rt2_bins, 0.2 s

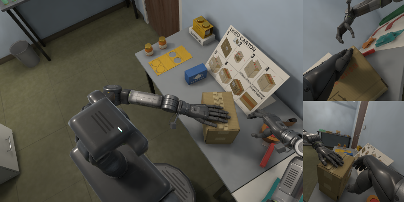R 496 -172 250, -19 51 -84, 58 74 33, 59, tips 15 11 125, 21 85 126, 4 84 125, -13 85 122, -28 87 109. L 424 -8 143, 27 -37 -89, -52 72 -46, 29, tips 54 -104 74, 27 -143 97, 4 -153 102, -18 -145 98, -40 -122 86. Base. Camera 36 -223 1123, 25 45 -86, 73 -67 -14

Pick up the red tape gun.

0 137 113 108 108 89 149 97 128 128 128 128 128 128 128 128 128 128 128 128 128 128 128 128 128 128 128 128 128 178 127 128 128 128 127 127 128 127 127 128 129 129 128 128 128 128 128 128
